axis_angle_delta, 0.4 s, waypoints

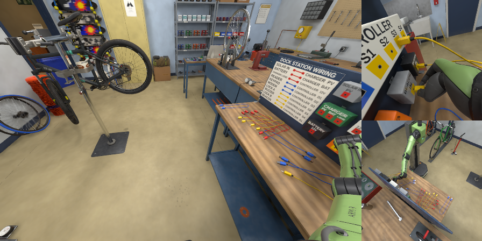R 233 -844 98, 1 -74 -68, -98 14 -17, 0, tips 13 38 123, 16 59 125, 7 45 63, -10 44 56. Base. Head -8 39. Camera 134 -10 600, 76 -11 -63, -15 -99 0

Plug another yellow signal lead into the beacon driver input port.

position: 0.0 -0.5 0.2; rotation: 0.03 -0.89 -0.46 6.8; thumb: 1.0 3.5 -1.9; index: 0.8 -3.7 -2.1; middle: 0.0 0.0 -0.1; ring: 0.0 0.0 0.0
base: 0.0 0.0 0.0
